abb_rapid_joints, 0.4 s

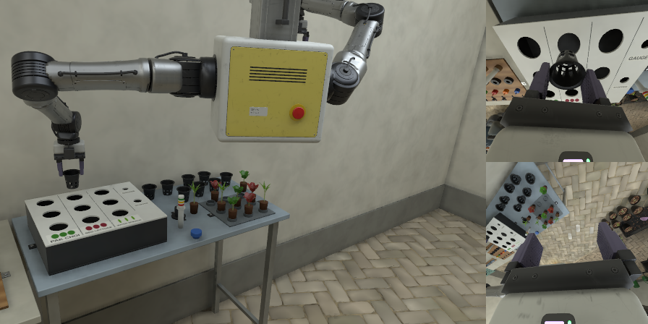R joints 131 37 -112 83 121 -98 41, 545 -248 654, 0 0 -100, 0 -100 0, 94. L joints 85 103 -119 108 80 -57 17, 255 600 205, 0 0 -100, 18 -98 0, 54. Torso joints 509. Base. Camera -1066 306 706, 92 -22 -33, -20 -98 7
T_ROB_R: MoveAbsJ [130.8,37.4,-112.4,82.7,120.7,-98.2,41.2], vmax, fine, tool0;
T_ROB_R: g_MoveTo 94.0;
T_ROB_L: MoveAbsJ [85.0,102.9,-119.0,107.6,80.0,-57.4,17.4], vmax, fine, tool0;
T_ROB_L: g_MoveTo 54.4;
Set_torso [509.3];
Set_base [0.0,0.0,0.0];

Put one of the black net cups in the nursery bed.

T_ROB_L: MoveAbsJ [86.9,104.4,-122.5,95.3,87.2,-54.5,1.6], vmax, fine, tool0;
T_ROB_L: g_MoveTo 53.0;
Set_base [0.1,0.0,0.0];
